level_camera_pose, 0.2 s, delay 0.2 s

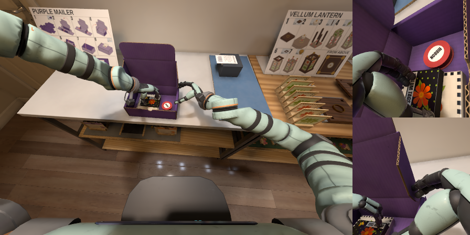R 9 370 334, -86 48 17, 17 -5 98, 77, tips 13 -5 104, 17 87 104, 4 83 106. L -123 450 364, 0 100 1, -80 0 -60, 50, tips 12 -8 104, 17 -71 105, 3 -70 105. Base. Head 0 49. Camera 1296, 0 86 51, 100 0 0
R502592334414548517517495598077t500500500i500500500m500500500 L469612341500600501420500440050t500500500i500500500m500500500 B500500500 E500500

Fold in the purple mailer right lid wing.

R488589341426556538537487592074i502493502 L469615341500600500420500440033t500494500i501503501m499497502
